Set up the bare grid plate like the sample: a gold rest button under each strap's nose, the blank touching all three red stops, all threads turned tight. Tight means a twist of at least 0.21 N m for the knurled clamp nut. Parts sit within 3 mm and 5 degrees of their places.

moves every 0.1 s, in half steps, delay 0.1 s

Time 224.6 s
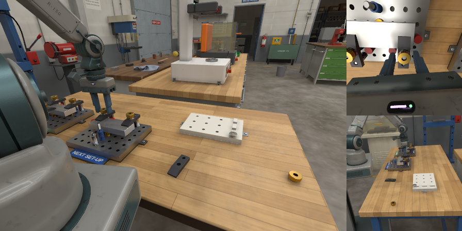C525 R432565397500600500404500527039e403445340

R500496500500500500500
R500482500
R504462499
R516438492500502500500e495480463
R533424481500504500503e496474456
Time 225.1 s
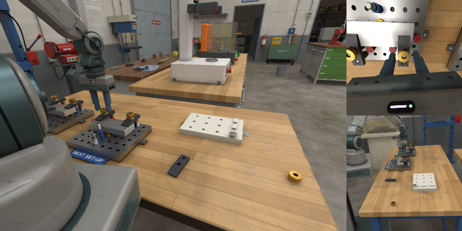C525 R433560396500600500404500527039e403443336

R562436462500506500500e517468461
R593460446500506500500
R610482435500508500500
R610494429500510500505
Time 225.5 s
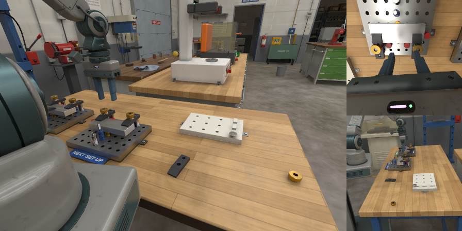C525 R446549388500600500405499531042e410436329

R606504424499512498500
R605510422499512498500
R603516423497510499500
R600522420500510500500
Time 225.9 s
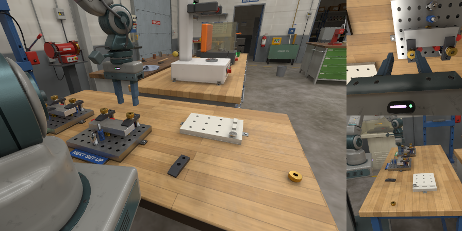C525 R468549373500600501407500538047e421431329

R596530419500510500500
R593536418499512498500
R589548419499512498500
R582560422499510498500
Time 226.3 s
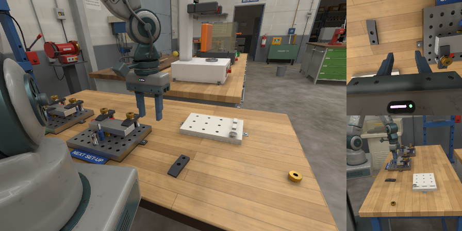C525 R487556357500600500411500545047e436431335

R571574428500510500500
R559582441500510500500
R537578462
R518564480499504498500
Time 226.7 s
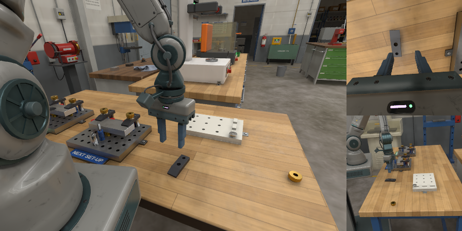C525 R500571344499600500414499551047e456438346

R506536493
hold
hold
R500500500
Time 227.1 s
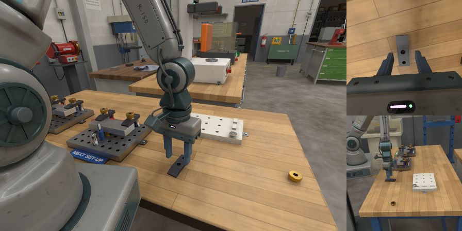C525 R501577343500600500414500552047e461440349

R500500500
R502506499
R504518499500502500500
R504528499
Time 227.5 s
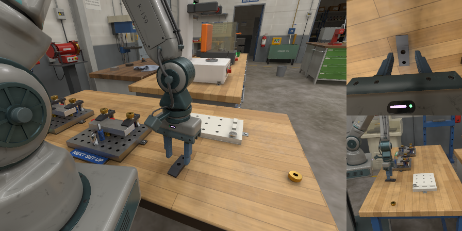C525 R501578343500600500414500552047e462441350

R502532499
R500524500
R500514500
hold
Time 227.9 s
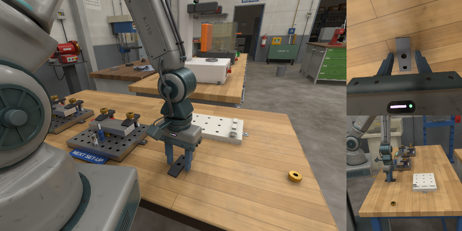C525 R502583342500600500415500552047e467445352

hold
R500498500500500500460
R500498500500500500460
R500500500500500500472
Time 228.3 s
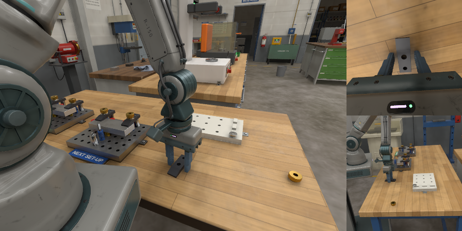C525 R502584342500600500415500552028e467445352

hold
hold
hold
R500494500
R500484500
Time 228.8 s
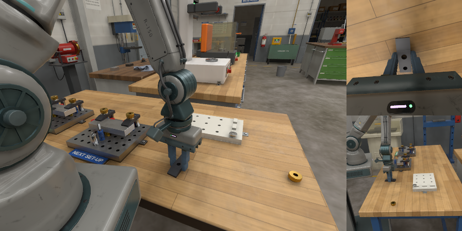C525 R502583342500600500415500552027e467444352

R498472501500488500500
R493462505500474500500
R486450514500452500500
R479444523500434500500
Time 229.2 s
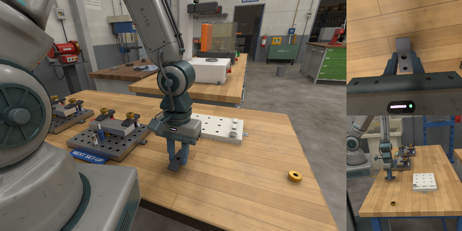C525 R501576344500600500407500537027e461439347

R468444534500418500500
R458448542500412500500
R449454547500408500500
R445460546500408500500
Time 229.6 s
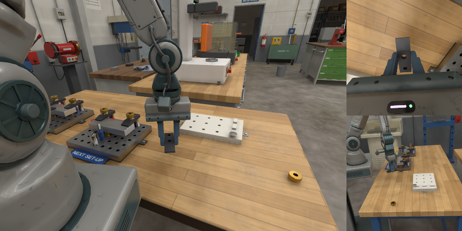C525 R493566351500600500402500479027e450432337

R440466546500410500500
R437470543500410500500
R434474540500410500500
R431478539500408500500
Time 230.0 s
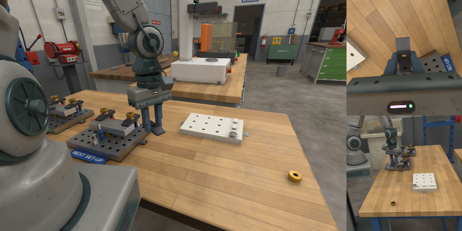C525 R480560360500600500434500425027e444427328

R428480536500408500500
R427484532500410500500
R424486526500410500500
R423488523498410501500
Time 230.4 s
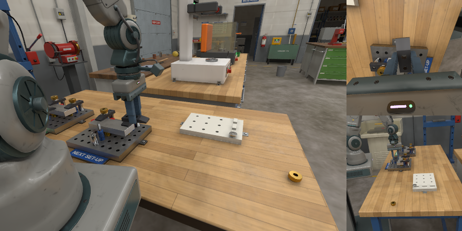C525 R466557366501600500492500400027e441425323

R420490520499408503500
R418494516501410502500
R421498511500410500500
R424502507500410500500
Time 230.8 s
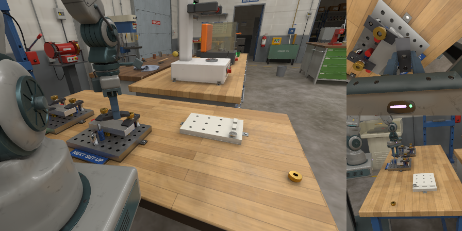C525 R450556369500600500552500415027e439425320

R433506504500414500500
R445510501501422502500
R461514498500440500500
R476516498500460500500
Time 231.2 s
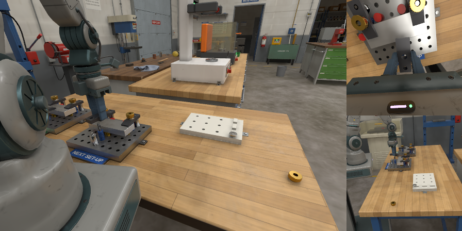C525 R438558370500600500589500454027e437425321

R489510500500480500500
hold
hold
R502506499500500500500
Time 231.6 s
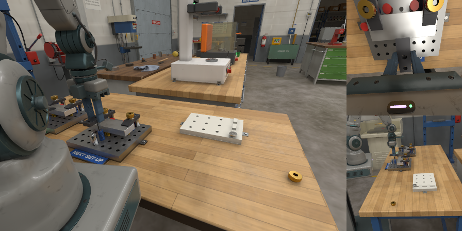C525 R437559370500600500592500462027e437426323

R502514499
R502518499
R500516500
R500510500
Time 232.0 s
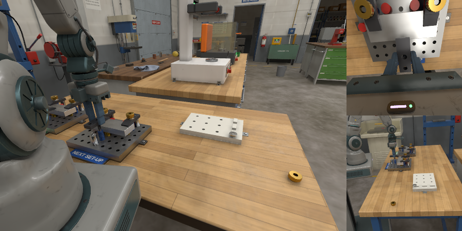C525 R437562370500600500592500462027e436427326

hold
hold
hold
R500508500
R500518500
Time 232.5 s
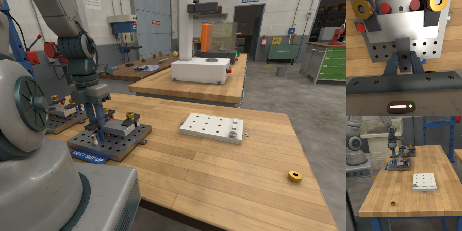C525 R437563370500600500592500462027e436427327

R500524500
R500520500
R501516497
R502512499
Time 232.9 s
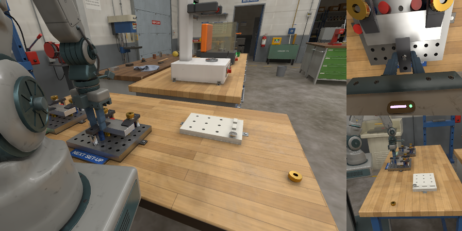C525 R437567370500600500592500462027e435429331

R500506500
hold
hold
R500500500
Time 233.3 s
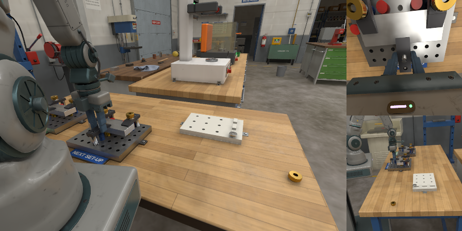C525 R437568370500600500592500462027e435430332

hold
R500502500500500500510
hold
hold
hold
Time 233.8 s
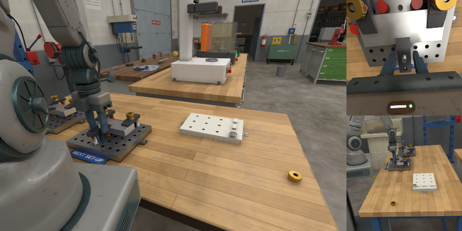C525 R437569370500600500592500462037e435430333

R500488500
R500470500
R508444499
R522422500
R552424502
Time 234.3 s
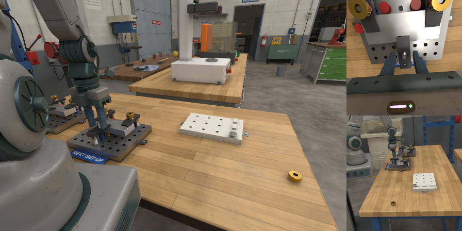C525 R438561370500600500592500462037e438426323

R593450503
R625478504
R638492504
R637498502
